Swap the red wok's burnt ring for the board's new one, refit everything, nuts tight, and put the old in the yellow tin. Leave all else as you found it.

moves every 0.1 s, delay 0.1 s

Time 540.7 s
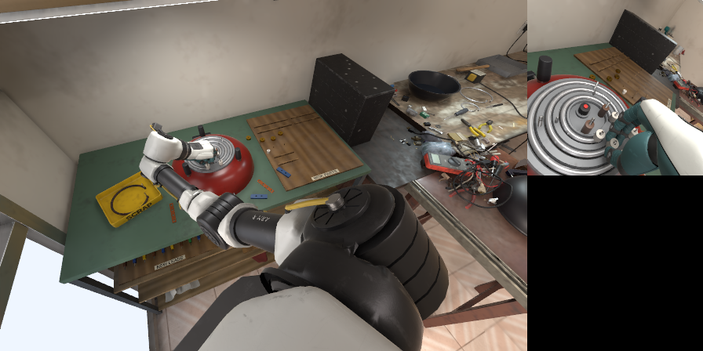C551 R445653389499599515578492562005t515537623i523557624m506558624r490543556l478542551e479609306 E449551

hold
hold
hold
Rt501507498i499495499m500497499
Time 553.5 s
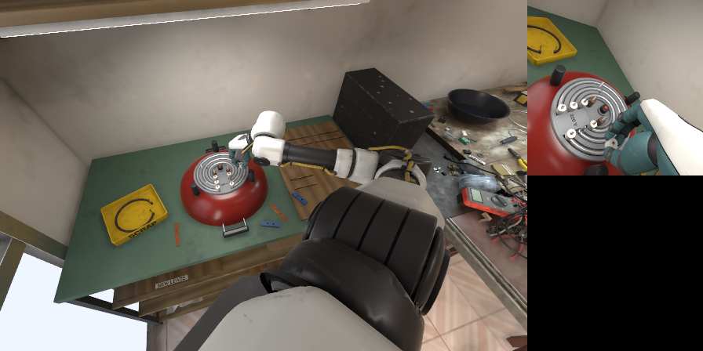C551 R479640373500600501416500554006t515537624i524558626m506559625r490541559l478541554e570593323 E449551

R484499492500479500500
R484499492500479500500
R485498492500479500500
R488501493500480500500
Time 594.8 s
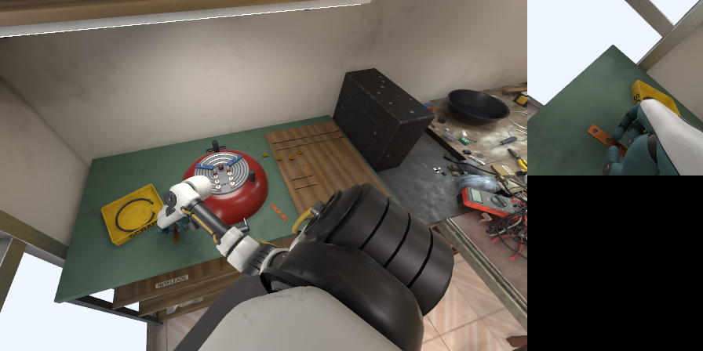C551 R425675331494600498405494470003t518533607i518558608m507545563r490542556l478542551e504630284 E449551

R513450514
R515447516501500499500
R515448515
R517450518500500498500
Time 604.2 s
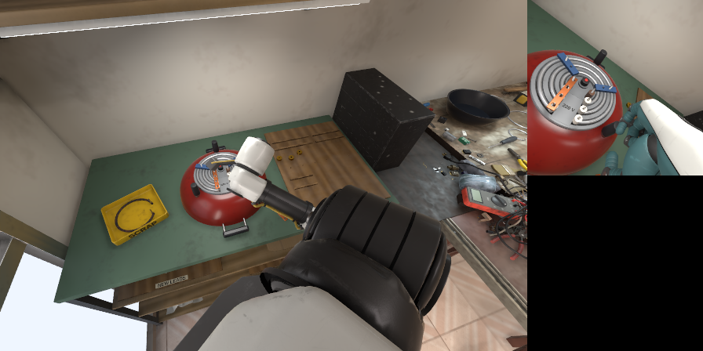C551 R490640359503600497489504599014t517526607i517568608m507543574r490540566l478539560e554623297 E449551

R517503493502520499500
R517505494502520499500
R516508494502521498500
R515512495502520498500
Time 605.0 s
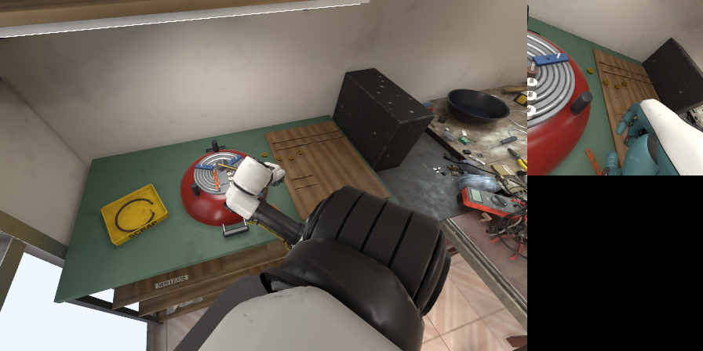C551 R503651355504600501545498589014t517526607i517568608m507543574r490540566l478539560e548629284 E449551

R512532496502521500500
R513533496503520500500
R516536495502519500500
R519539493502517500500
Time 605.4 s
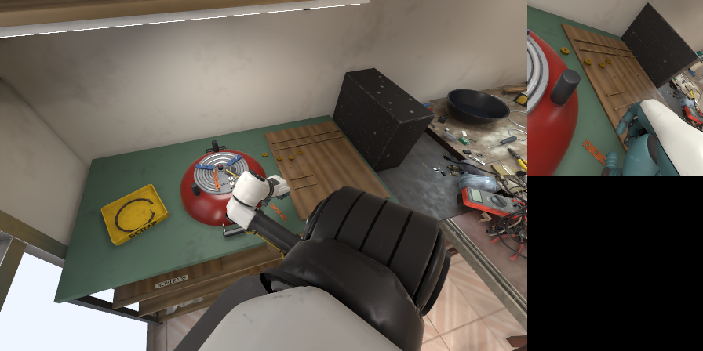C551 R509665354504600503568495573014t517526607i517568608m507543574r490540566l478539560e547631278 E449551

R518536494502513500500
R511528496501508500500
R504517498500504500500
R500507499
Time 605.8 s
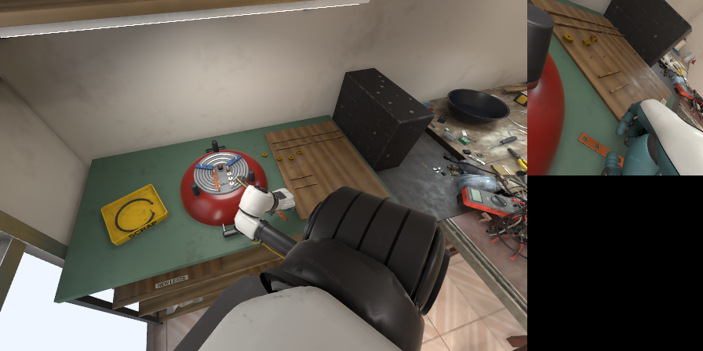C551 R514677352504600503578494563014t517526607i517568608m507543574r490540566l478539560e548630276 E449551

hold
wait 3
R499499500
R498499501
hold
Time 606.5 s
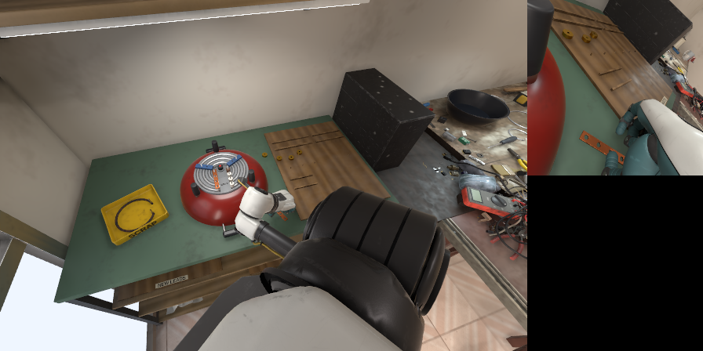C551 R514678352504600503578494563014t517526607i517568608m507543574r490540566l478539560e548631276 E449551

hold
hold
R499505499501499500500
R499512499501498499500
R499515499
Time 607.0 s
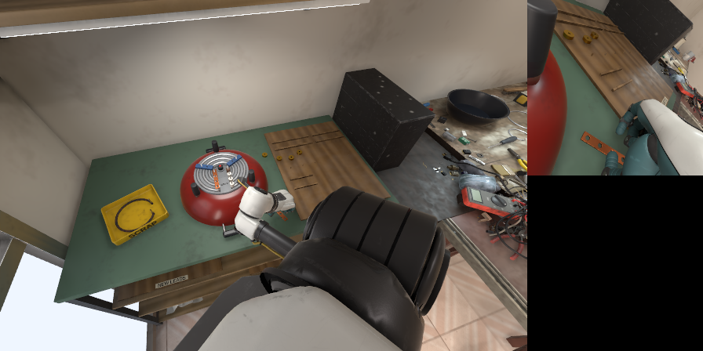C551 R514679352505600504577494563014t517526607i517568608m507543574r490540566l478539560e547631275 E449551

R498513500500499500500
R499508500
hold
hold
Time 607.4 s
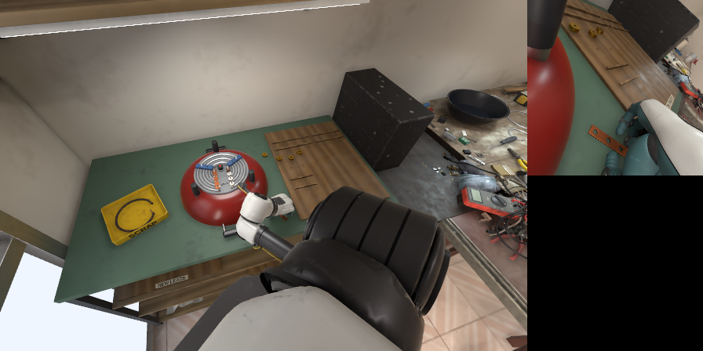C551 R514684352505600504576494564014t517526606i517568608m507543574r490540566l478539560e547631274 E449551

hold
Rt500505500i500495500
hold
Ri501495500
Ri501495500
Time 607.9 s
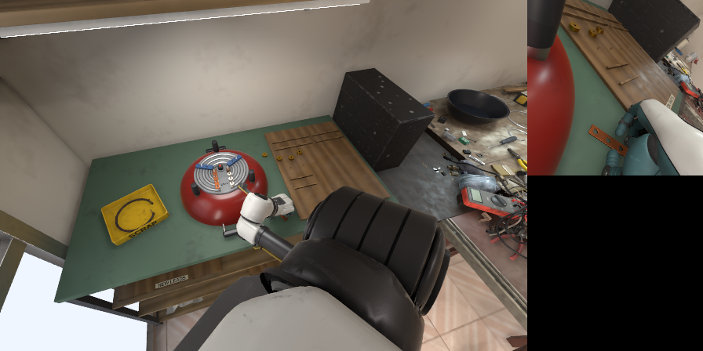C551 R514684352504600504576494564008t517530606i518564608m507543574r490540566l478539560e547631275 E449551

Ri501495500
Rt500502500i500495500
Rt500503500i500495500
Rt500504500i500495500
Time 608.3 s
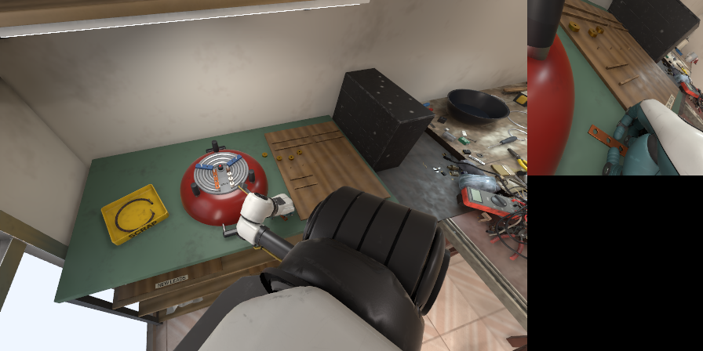C551 R514684352505600504576494564003t517532606i518558608m507543574r490540566l478539560e547631274 E449551

Rt501500500i500498499
Rt501503498i501496497m500500499r500501498l501500498
Rt501505497i501494496m500500497r500500497
Rr500500497l501500497
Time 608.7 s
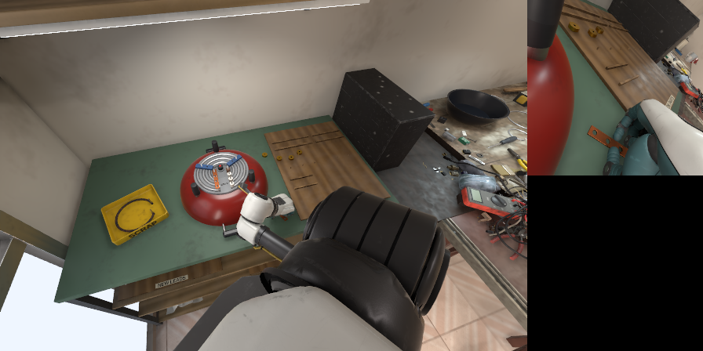C551 R514684352505600504576494564002t517533606i518558608m507543573r490540565l479539559e547631274 E449551

Rm500500497r500500497
Rt501505497m500500497r500500497l501500497
Rm500500497r500500497
hold
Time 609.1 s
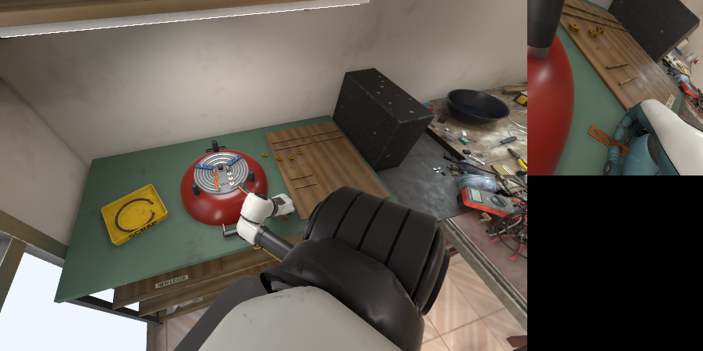C551 R514684352505600504576494564002t517533606i518558608m507543569r490540561l479539555e547631275 E449551

Rm500500497r500501497l500500498
hold
R499500500500499500500m500500497r500501498l500501498
hold
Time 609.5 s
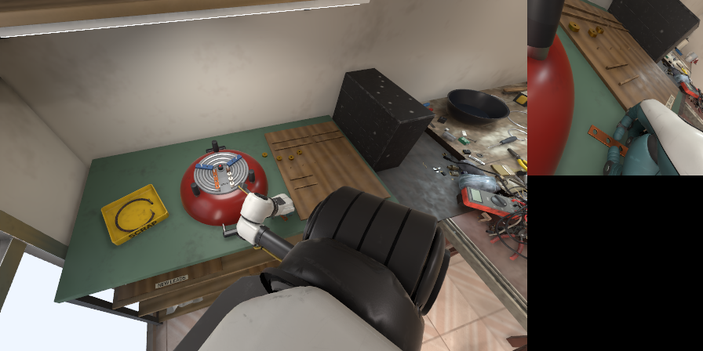C551 R514684352505600504576494565002t517533606i518558608m507543565r490541558l479540553e547631274 E449551

Rm500501498r500501498l500501499
hold
hold
R499492500m500501499r499501499l500501499
R498483500
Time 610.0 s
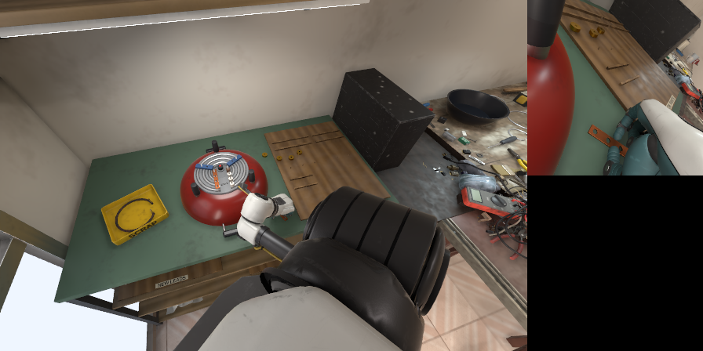C551 R514684352504600504576494565003t518533606i518558608m507545563r490542556l478541551e547631274 E449551

R495471502500497499500
R491462503500492499500
R486453505500487500500
R482448507499483500500
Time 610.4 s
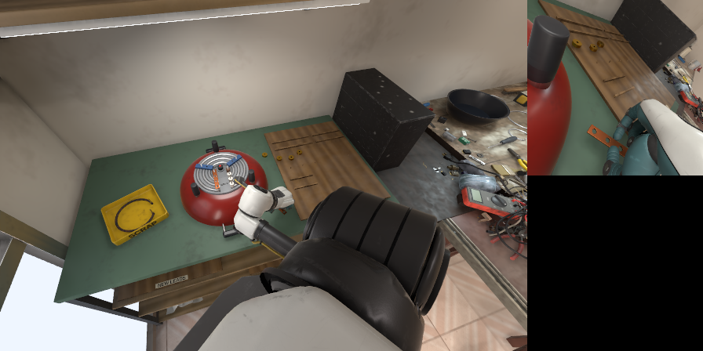C551 R511670353504600504569494572003t518533606i518558608m507545563r490542556l478542551e549630277 E449551

R480446508499481499500
R480448508499481499500
R481455508499481499500
R482463507499481500500
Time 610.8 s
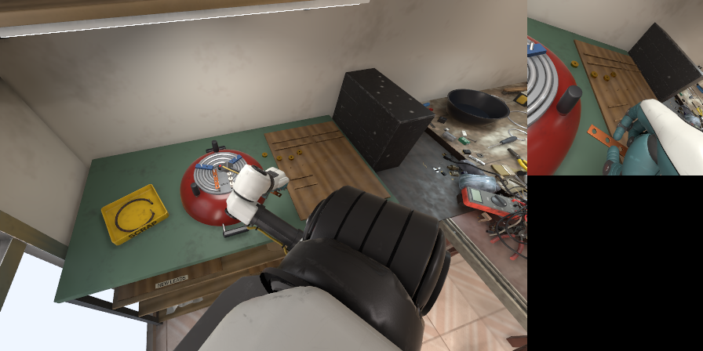C551 R505651356504600504550494586003t518533606i518558608m507545563r490542556l478542551e549629282 E449551

R483474506499481500500
R484482506499480500500
R485488506499480500500
R485491506499480500500
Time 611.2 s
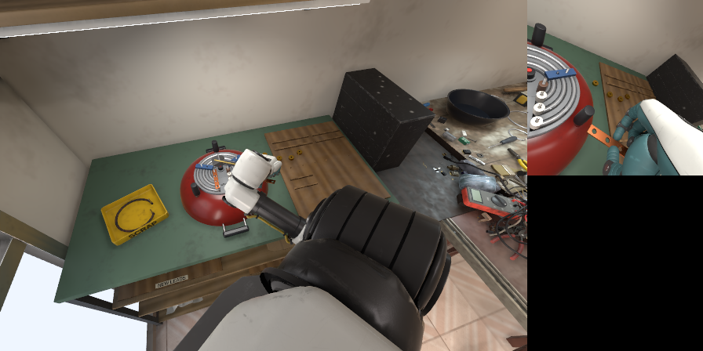C551 R498641360503600504521496598003t518533606i518558608m507545563r490542556l478542551e551627291 E449551

R485495505499480500500
R485496505499480500500
R486497504499480500500
R486498505499480500500
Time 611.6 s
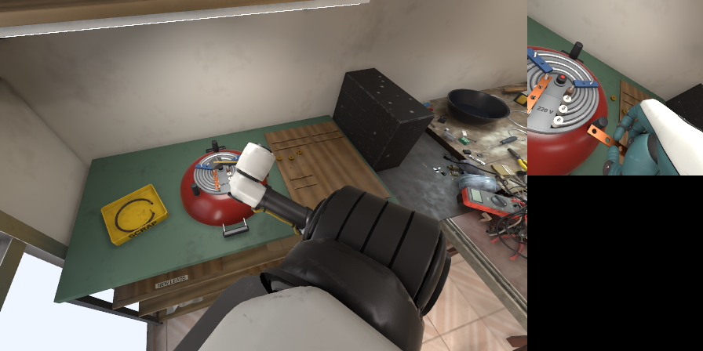C551 R492640362503600503493497600003t518533606i518558608m507545563r490542556l478542551e557622297 E449551

R486499505499480500500
R486499505500480500500
R485499505500480500500
R485499505499480500500
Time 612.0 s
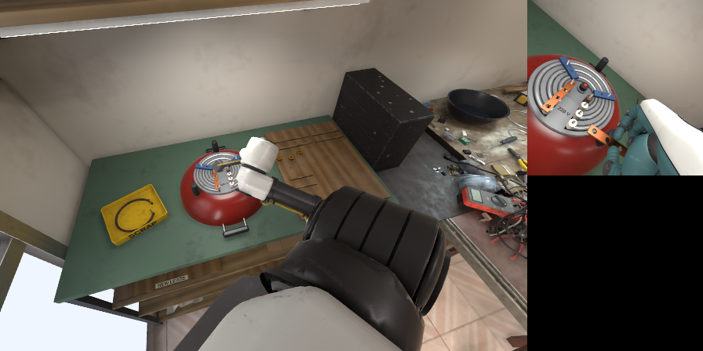C551 R487640364503600503465498594003t518533606i518558608m507545563r490542556l478542551e563616304 E449551

R485498505499480500500t499505497r500501500
R486498505499480501500
R486499505499480501500
R486499505499480500500
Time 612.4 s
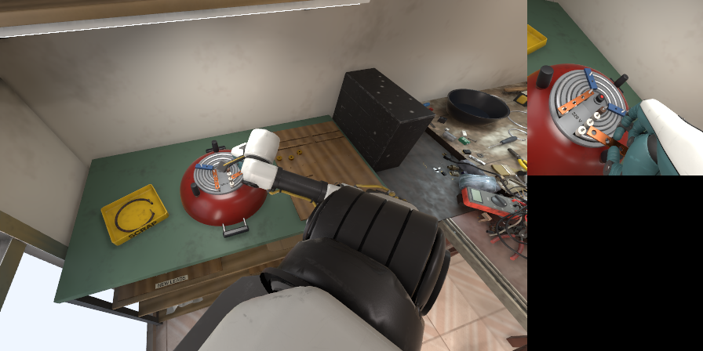C551 R482640366502600502440500580003t517533607i518558608m507545563r490543556l478542551e567607312 E449551

R485499505500480500500
R484498506500480501500
R485499505499480501500
R486498505499480500500
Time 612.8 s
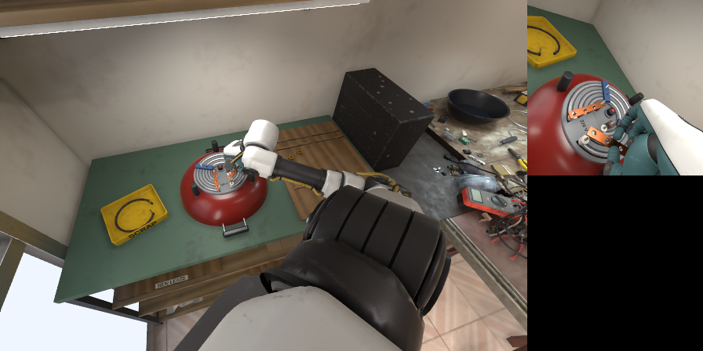C551 R476640368501600501420500560003t517533607i518558608m507545563r490543556l478542551e565604316 E449551

R486499505500480500500
R486499505500480501500
R488500504499480501500
R490501503499480500500
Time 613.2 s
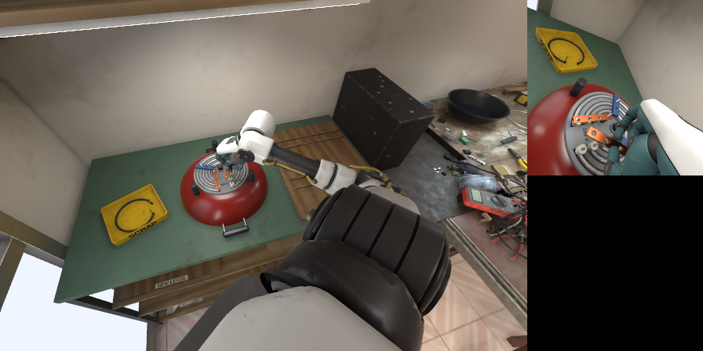C551 R471640371500600501406500535003t517533607i518558608m507545563r490543556l478542551e560605320 E449551

R493504502500480500500
R496506501500479500500
R499507500500480500500
R499507499500480500500
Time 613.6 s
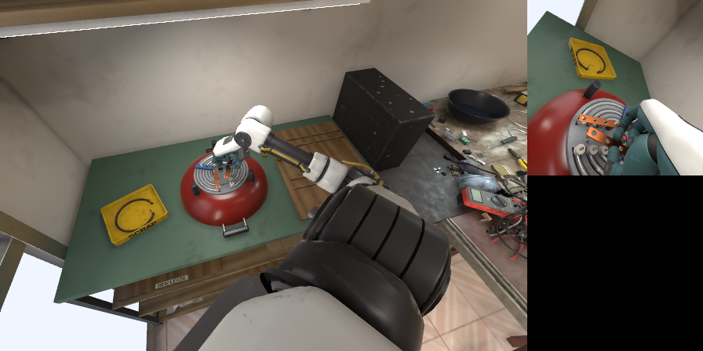C551 R469643371500600500400500507003t517533607i518558608m507545563r490543556l478542551e555605322 E449551

R499507499500480500500
R499507499499480500500
R500507499500480500500
R500506499500482501500
